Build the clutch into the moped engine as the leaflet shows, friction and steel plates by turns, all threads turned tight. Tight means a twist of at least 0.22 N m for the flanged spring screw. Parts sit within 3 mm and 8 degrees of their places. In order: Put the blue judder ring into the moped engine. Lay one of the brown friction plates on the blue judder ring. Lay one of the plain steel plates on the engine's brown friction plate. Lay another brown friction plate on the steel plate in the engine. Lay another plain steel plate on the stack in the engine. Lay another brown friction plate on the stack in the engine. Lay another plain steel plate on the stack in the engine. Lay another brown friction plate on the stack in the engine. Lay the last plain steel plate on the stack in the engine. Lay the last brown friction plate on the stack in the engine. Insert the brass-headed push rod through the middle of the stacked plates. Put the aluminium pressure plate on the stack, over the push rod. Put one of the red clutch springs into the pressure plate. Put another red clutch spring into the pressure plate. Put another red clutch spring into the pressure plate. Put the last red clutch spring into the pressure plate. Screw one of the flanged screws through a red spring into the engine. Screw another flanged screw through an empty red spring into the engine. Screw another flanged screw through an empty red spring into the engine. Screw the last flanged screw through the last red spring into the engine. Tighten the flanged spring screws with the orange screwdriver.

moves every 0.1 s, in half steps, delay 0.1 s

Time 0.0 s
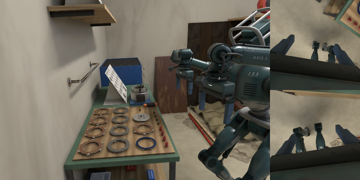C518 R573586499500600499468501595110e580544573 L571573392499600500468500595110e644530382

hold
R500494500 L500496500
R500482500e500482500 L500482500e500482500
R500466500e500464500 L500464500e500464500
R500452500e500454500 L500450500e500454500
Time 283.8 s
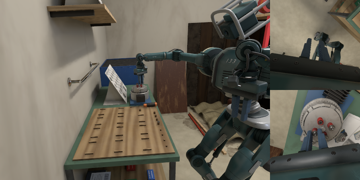C518 R512600603500600499417500444016e587546603 L587571380500600500456500590021e645546345

R498500501503622501500
R498498501502622499500
R498498501502624499500
R498498501502624499500
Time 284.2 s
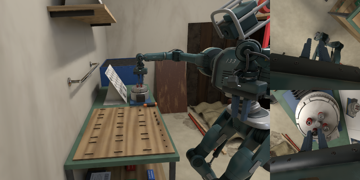C518 R512600603500600500405500530016e587546603 L587571380500600500456500590021e645546345

R499498503502622499500e499494498
R501498502500606500510
R500500500500524500505
R500500500500436500500
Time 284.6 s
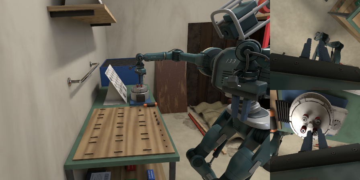C518 R511600603500600499461501592018e587546603 L587571380500600500456500590021e645546345

R500502500500390500500
R500502500498382501500
R500500500498380501500
R501500502499388503500e503494501
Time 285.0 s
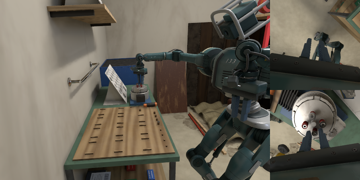C518 R511600603500600499414501551021e587546603 L587571380500600500456500590021e645546345

R501500502501430502500
R500500500500482500490
R499500498500544500500
R499500498500592500500
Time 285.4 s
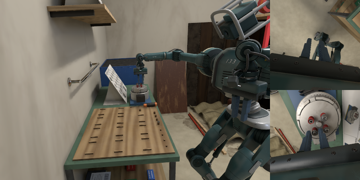C518 R512600603500600500400500502017e587546603 L587571380500600500456500590021e645547345

R499500498502614499500
R499500498502620499494
R498500501500620500500
R498500501500612500500
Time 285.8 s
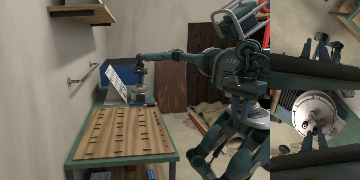C518 R512600603500600500429500570016e587546603 L587571380500600500456500590021e645547345

R500500500500572500500
R500500500
hold
hold
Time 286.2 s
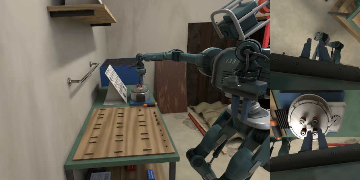C518 R511600603500600500474500597016e587546604 L587571380500600500456500590021e645547345

R500500500500500500510
R500500500500500500505
hold
hold
